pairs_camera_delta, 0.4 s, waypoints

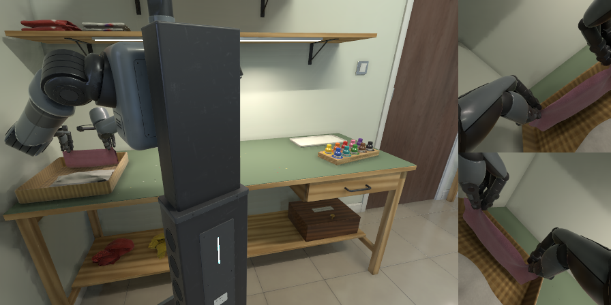R -621 -31 1155, -1 86 51, -41 -46 78, 0, tips 14 38 124, 24 50 125, 6 51 125, -13 47 121. L -797 -17 1124, 0 86 51, 19 50 -84, 0, tips 16 -40 124, 24 -52 125, 6 -51 125, -13 -48 121. Base. Camera 489, -2 -93 -36

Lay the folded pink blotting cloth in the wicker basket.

R: position x=+13 y=+55 z=-54 rotation rx=+6.9 ry=-0.7 rz=+1.3 thumb thumb_x=+7 thumb_y=+33 thumb_z=-16 index index_x=-2 index_y=-20 index_z=-10 middle middle_x=+0 middle_y=-11 middle_z=-6 ring ring_x=+0 ring_y=+0 ring_z=+0 | L: position x=+13 y=+54 z=-54 rotation rx=+7.4 ry=-0.8 rz=+1.1 thumb thumb_x=+5 thumb_y=-32 thumb_z=-16 index index_x=-2 index_y=+19 index_z=-9 middle middle_x=+0 middle_y=+10 middle_z=-5 ring ring_x=+0 ring_y=+0 ring_z=+0 | base forward=+0 left=+0 turn_left=+0.0
